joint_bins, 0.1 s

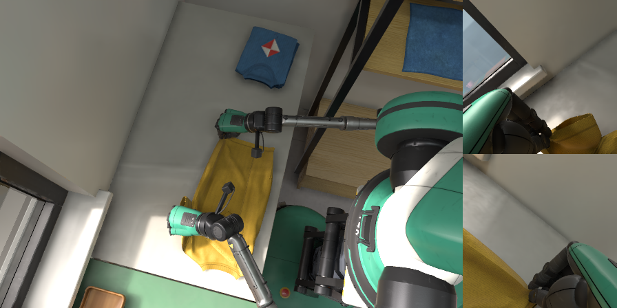R joints -12 25 -5 106 9 -42 18, 452 -279 54, 22 0 -98, 98 -2 22, 0, tips 15 41 125, 21 52 126, 3 48 125, -13 47 121, -27 50 110. L joints 22 16 -49 96 -12 -67 54, 503 22 108, 21 -1 -98, -98 1 -21, 0, tips 14 -42 124, 22 -51 126, 4 -50 125, -12 -47 122, -28 -49 109. Torso joints 446. Base. Camera 319 168 1199, 8 -32 -94, -97 -24 0

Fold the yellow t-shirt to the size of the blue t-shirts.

124 127 130 130 126 134 129 0 128 128 128 128 128 128 128 128 128 128 128 128 128 128 128 123 131 127 136 122 127 131 0 128 128 128 128 128 128 128 128 128 128 128 128 128 128 128 128 128 128 128
